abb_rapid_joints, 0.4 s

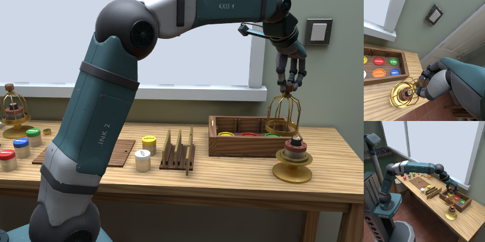R joints -1 19 73 51 0, 672 26 262, 0 0 -100, 100 2 0, 20, tips 15 29 124, 24 64 126, 6 63 125. Torso joints 492. Camera -57 -495 516, 55 74 -38, 80 -60 -1
MoveAbsJ [-1.0,18.6,73.5,51.2,0.1], vmax, fine, tool0;
g_MoveTo 19.8;
Set_thumb [15.0,28.7,124.0];
Set_index [23.9,63.7,125.6];
Set_middle [6.2,63.3,125.2];
Set_torso [492.1];

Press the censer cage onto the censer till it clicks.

MoveAbsJ [1.4,23.4,68.7,50.6,-0.1], vmax, fine, tool0;
g_MoveTo 5.1;
Set_thumb [17.0,46.2,118.5];
Set_index [22.0,54.6,122.6];
Set_middle [5.5,56.2,122.4];
